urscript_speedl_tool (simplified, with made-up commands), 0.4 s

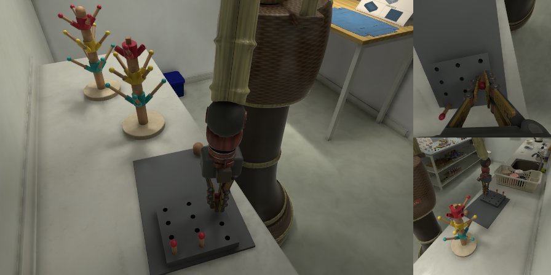R 22 624 468, -5 100 -1, 99 6 14, 12. Base. Camera 697, 0 65 76, 100 1 0

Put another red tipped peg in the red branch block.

speedl(in_tool([0.106, -0.029, -0.122, -0.15, -0.06, 0.36]), a=5)
rq_move(255)
set_base([0.000, 0.000, 0.000])
